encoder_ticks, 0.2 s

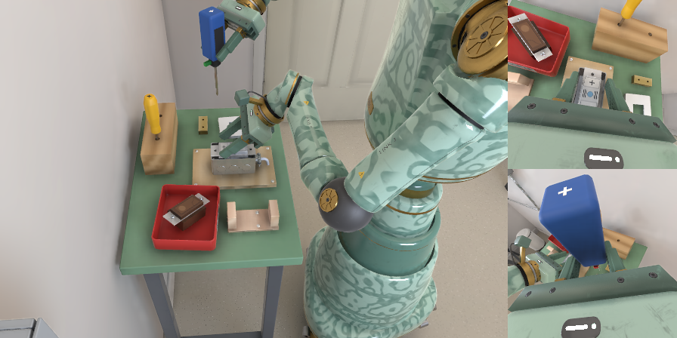R joints 99 47 -122 114 16 -16 -97, 507 -85 244, 52 68 -51, 79 -62 -3, 42. L joints 34 15 -70 103 24 -110 -64, 461 55 90, 70 13 -70, 19 -98 2, 50. Torso joints 400. Base. Camera 323 740 769, 7 -67 -74, -99 -12 2
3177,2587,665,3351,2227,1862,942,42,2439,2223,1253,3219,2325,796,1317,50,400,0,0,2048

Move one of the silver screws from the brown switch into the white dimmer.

3176,2588,666,3352,2226,1862,942,31,2427,2215,1297,3263,2361,729,1318,22,400,0,0,2048
